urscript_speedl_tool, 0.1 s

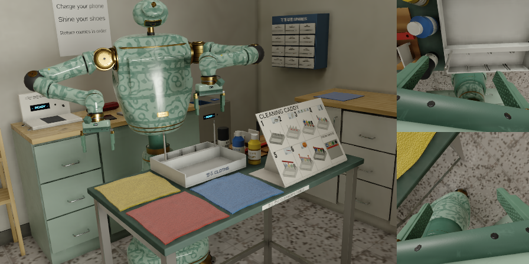R -455 495 1548, 2 99 -17, -100 0 -9, 110. L 33 367 1622, 0 100 -1, -93 0 -37, 110. Base. Camera 610, -1 27 96, 100 5 0

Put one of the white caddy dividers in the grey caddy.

speedl(in_tool([0.000, 0.000, 0.000, 0.00, 0.00, 0.00]), a=5) # right
rq_move(0) # right
speedl(in_tool([-0.038, -0.062, -0.005, 0.00, 0.00, -0.09]), a=5) # left
rq_move(93) # left
set_base([0.000, 0.000, 0.00])
